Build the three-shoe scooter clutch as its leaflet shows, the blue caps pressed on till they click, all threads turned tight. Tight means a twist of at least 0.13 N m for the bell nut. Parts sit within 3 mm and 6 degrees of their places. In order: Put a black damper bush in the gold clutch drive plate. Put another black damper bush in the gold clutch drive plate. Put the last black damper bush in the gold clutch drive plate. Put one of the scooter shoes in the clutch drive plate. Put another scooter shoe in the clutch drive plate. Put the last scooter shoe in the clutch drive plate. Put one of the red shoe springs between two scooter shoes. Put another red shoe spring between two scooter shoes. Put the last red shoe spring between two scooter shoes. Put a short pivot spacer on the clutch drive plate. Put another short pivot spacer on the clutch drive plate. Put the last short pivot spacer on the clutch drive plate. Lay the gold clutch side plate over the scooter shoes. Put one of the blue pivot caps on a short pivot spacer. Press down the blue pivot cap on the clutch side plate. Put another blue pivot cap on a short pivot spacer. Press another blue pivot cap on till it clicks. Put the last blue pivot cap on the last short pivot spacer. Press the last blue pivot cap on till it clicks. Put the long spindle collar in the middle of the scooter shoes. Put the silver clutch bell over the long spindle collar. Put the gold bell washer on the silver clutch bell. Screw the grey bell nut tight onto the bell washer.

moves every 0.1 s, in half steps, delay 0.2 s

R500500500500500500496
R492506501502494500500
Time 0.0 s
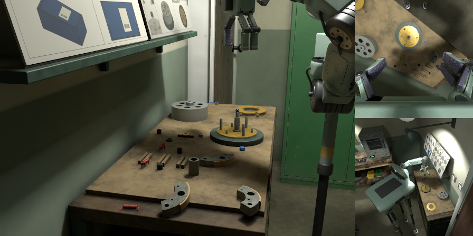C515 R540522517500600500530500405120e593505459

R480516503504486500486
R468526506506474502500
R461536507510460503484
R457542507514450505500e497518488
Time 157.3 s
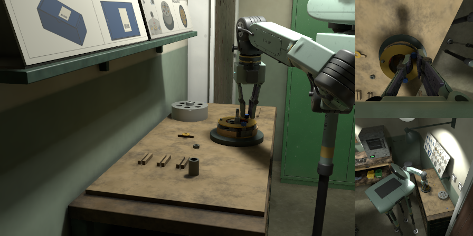C515 R552571533501600507600499504014e586532448

hold
hold
R500498500
R500492500498500500500
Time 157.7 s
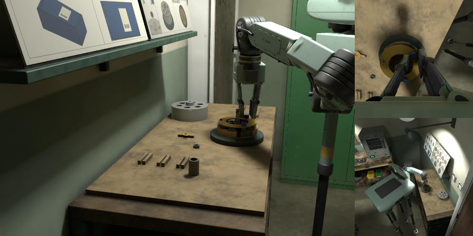C515 R552571533501600506600499504021e586531448

R500486500496500500500
R500488500494500502500
R500492500492500501500
R500500500492500501500
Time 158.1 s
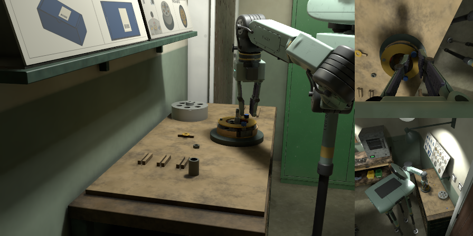C515 R551569532500600504600499504021e585529449

R500504500494500500500
R500504500496500500500
R500502500
hold
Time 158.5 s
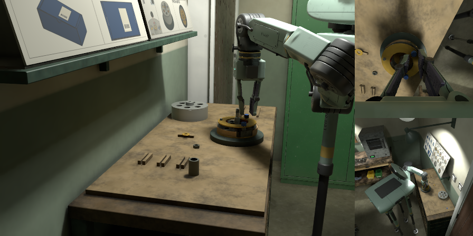C515 R551569532500600499600500504021e584526451

R500500500500500500479
R500500500
hold
hold
hold
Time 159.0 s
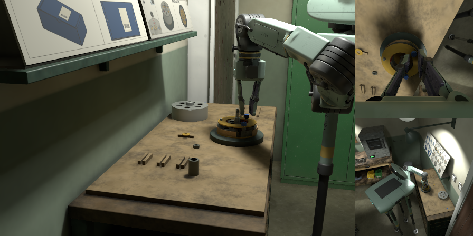C515 R551570533500600499600500504011e584526451

hold
hold
R500504500
R500510500
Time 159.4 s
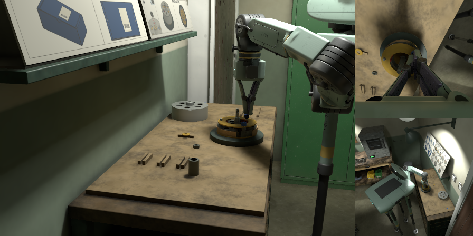C515 R551570533500600499600500504000e584526451

R500516500
R500520500
R500526500
R500530500
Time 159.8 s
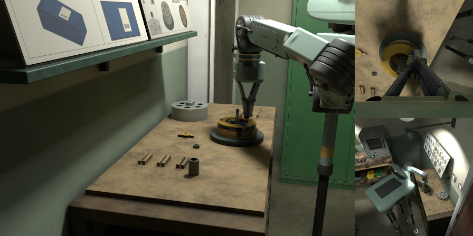C515 R552571533500600499600500504000e584527450

hold
R500526500
R500510500
R500492500498500498515
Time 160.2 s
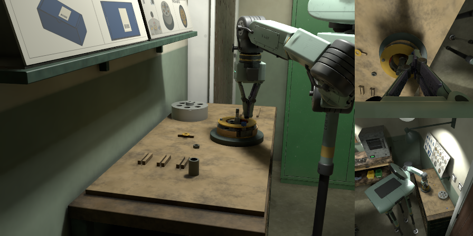C515 R552571533499600500600501505000e584527450

R500490500
R500492500
hold
hold
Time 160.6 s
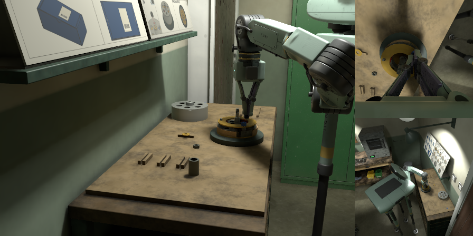C515 R552570533500600499600500505006e584526451

hold
hold
R500504500
R500508500
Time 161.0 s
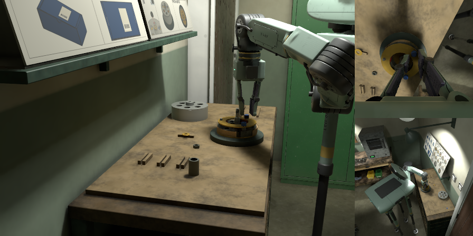C515 R552570533500600499600500505021e584526451

R500510500
R500510500
R500508500
R500506500
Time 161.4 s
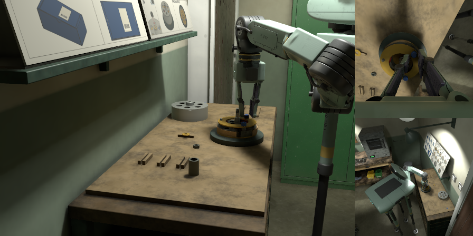C515 R552571533500600499600500505021e583527450

hold
hold
R498500500500500500489
hold
R500500500
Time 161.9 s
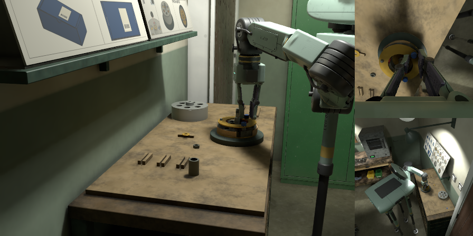C515 R552572533500600499600500505021e583527450

hold
hold
hold
hold
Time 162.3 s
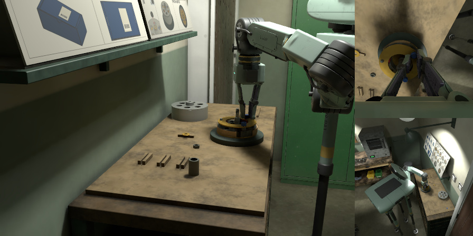C515 R552572533501600499600500504014e583527450

R500498500
R500496500
hold
hold
R500496500500500502510
R500496500500500502507
R500496500500500500500
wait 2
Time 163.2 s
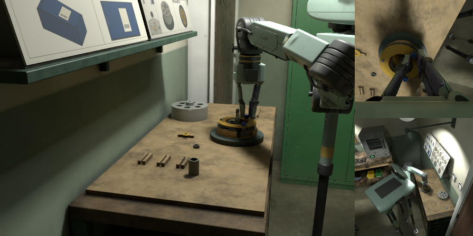C515 R552572533500600499600501504021e584527450

hold
R495492520502498500500
R489486543502494502500
R483488573502488502500
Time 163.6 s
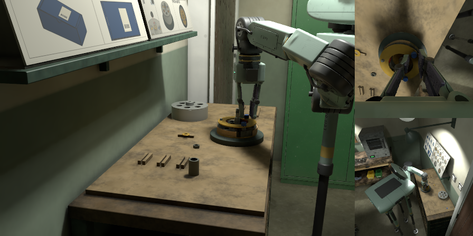C515 R552572533500600499600500505021e582526451

R479496593504480504500e414472558
R476502607508474505500e385506568
R476508611510472507503e380524576
R476508615510470507500e390518584
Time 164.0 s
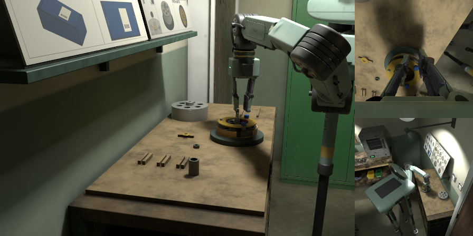C515 R548570549498600501599502515021e566521463

R474508614510470507500e403514591
R472512616510470507500e411518598
R472514614510470505500e427512599
R472516614512470505500e433522601
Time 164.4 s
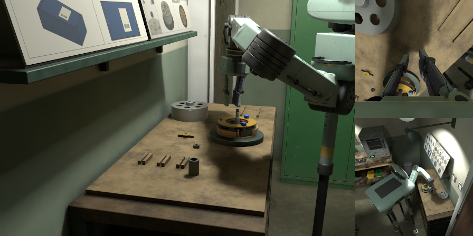C515 R543571572493600505593504536024e545524482

R470518612512472505500e445518596
R470522610512472505500e461502593
R470520610512472505503e467504594
R470520610512472505500e471512596
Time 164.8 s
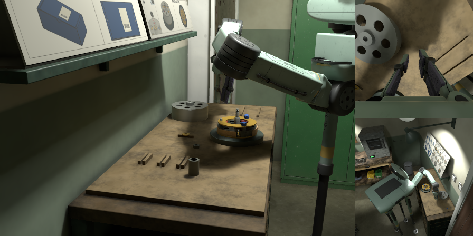C515 R537575596489599510584504554024e533525503

R468520610510474503500e477510595
R467518602508478503500e486506589
R470514590508484505500
R475512566
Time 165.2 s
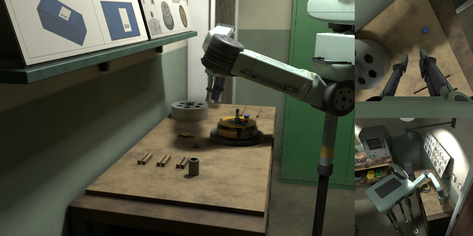C515 R531579619485598514572502570027e529527523

R479508543
R486504521
R491502509
R496500502
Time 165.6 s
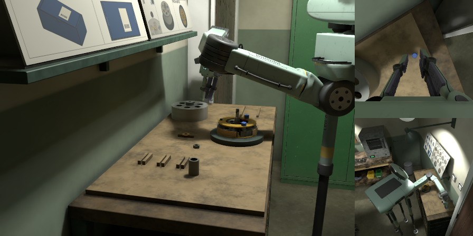C515 R526581631482597515568501573027e528528532

hold
hold
hold
hold
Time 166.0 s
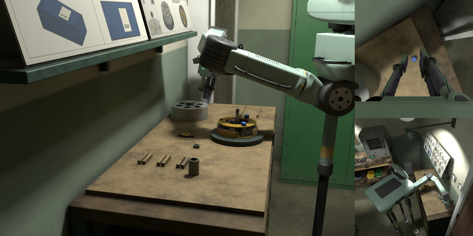C515 R525581632482597516568501573027e528528532

R502512498
R504522498
R502522498
R500514500
R498508500
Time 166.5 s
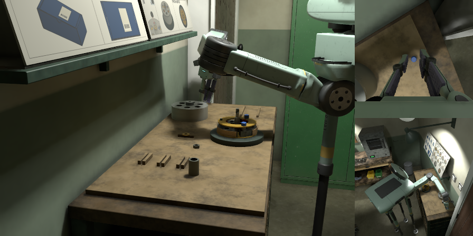C515 R526584631482597516568501573027e528529532

hold
R500500500
R500500500500500500480
hold
hold
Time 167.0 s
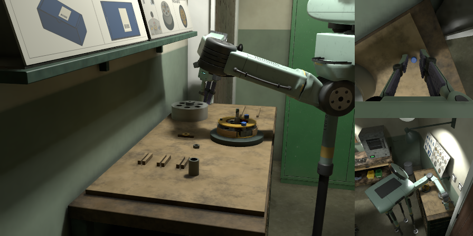C515 R526585631482597516568501573027e528530532

hold
hold
hold
hold
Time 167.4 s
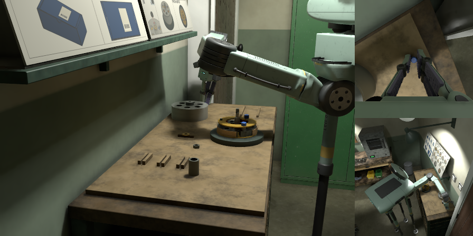C515 R526585631482597516568501573014e528530532

hold
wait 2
R509498481
R519494457
R525488430
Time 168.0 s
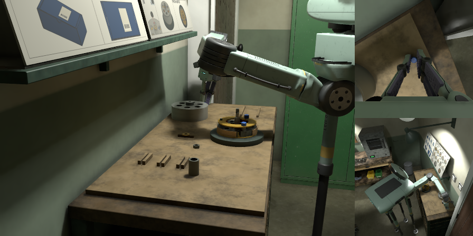C515 R526585631482597516568501573013e528529531

R526486410
R527482400
R526480394e521500395
R522480389
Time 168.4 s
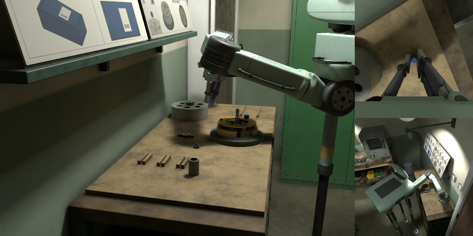C515 R531583616482597516568501573013e530527514

R516480387
R512480389
R510480386
R506478388e556526396
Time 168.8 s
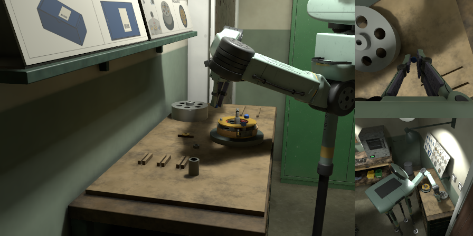C515 R535578593482597516568501573013e537529491

R502478390e559534404
R496478387
R494478385
R492478387
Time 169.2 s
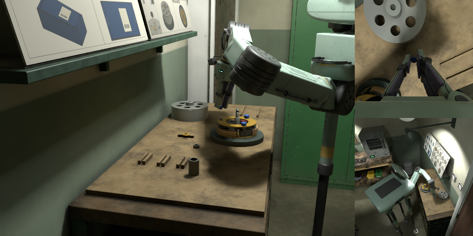C515 R536574570482597516568501573013e550535469

R488480389
R486482391e597514433
R485484399e594508443
R488488413e585500456
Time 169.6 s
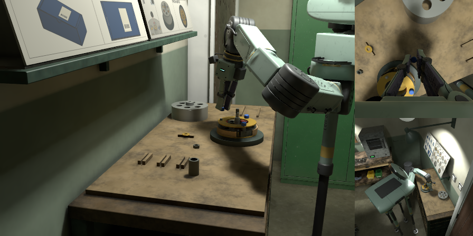C515 R534569547482597516568500573013e568542453

R493494435e568494471
R495500462e543490485
R497504482
hold
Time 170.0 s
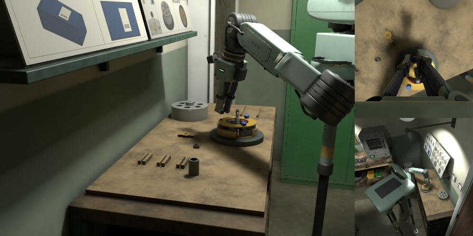C515 R532567530482597516568500573013e583542446

R498504500
hold
R500502500
hold
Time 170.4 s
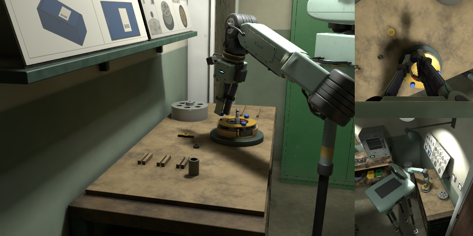C515 R531568529482597516568501573013e583542446

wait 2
R500502500
R500504500
R500506500
R500510500
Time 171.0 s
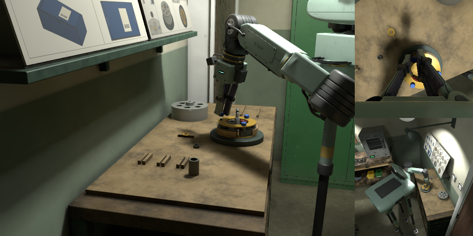C515 R531569529482597516568501573013e583542446

R500512500
R500510500
R500508500
R500506500
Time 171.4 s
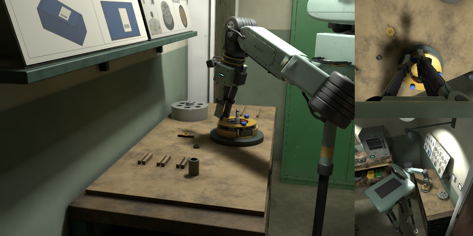C515 R531571529482597516568501573013e583543446

R500504498
hold
hold
R500504500500500500500
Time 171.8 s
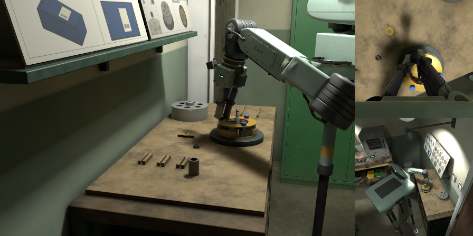C515 R531571529482597516568501573013e584544446

hold
R500502500
R500500500500500500510
R500500500500500500507
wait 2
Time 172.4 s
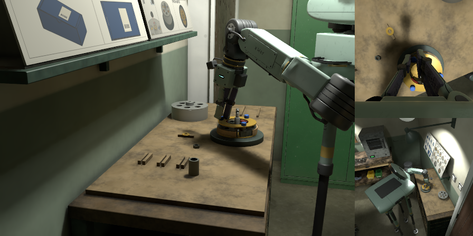C515 R531571529482597516568501573017e584544445

R500498500
R500492500498500498500
R500486500496500496500
R498484502491500489500
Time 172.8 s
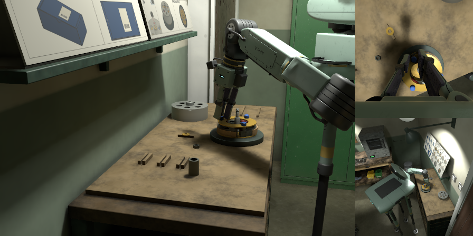C515 R531571529482597516568500573021e583543446

R498488504485500483500e476436524
R496494504481500481500e478418532
R496500502481500481500
R498506502487500485500
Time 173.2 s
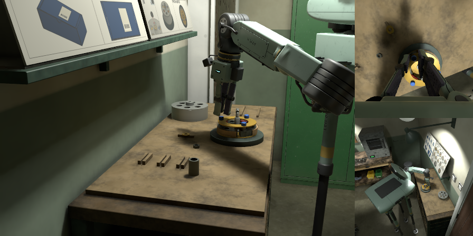C515 R531568530493600506568500573021e579532450

R498510502493500491500
R500506500
hold
R500500500500500500479
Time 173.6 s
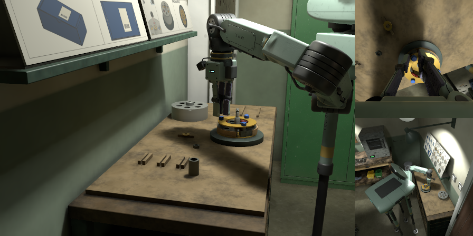C515 R530570530500600500568500573020e575527454

hold
hold
hold
hold
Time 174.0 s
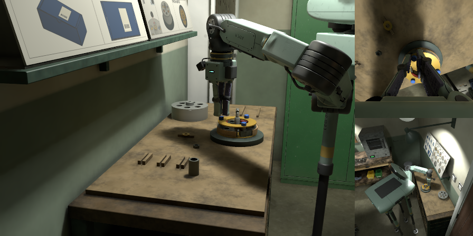C515 R530570530500600500568500573005e575527454

hold
hold
R500506500
R500510500
